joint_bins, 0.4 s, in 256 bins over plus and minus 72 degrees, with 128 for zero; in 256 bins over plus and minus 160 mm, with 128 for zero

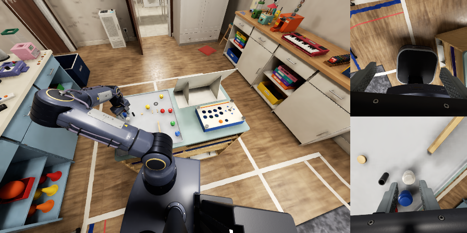R joints -5 58 -76 98 57 54 123, 377 -488 71, 0 0 -100, 44 90 0, 36. L joints -23 16 2 86 -19 86 28, 425 132 376, 0 0 -100, 0 -100 0, 110. Torso joints 473. Base. Head -83 57. Camera -19 -71 754, 6 -55 -83, -99 -12 0

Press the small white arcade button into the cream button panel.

132 132 133 128 132 122 126 0 128 128 128 128 128 128 128 255 128 128 128 128 128 128
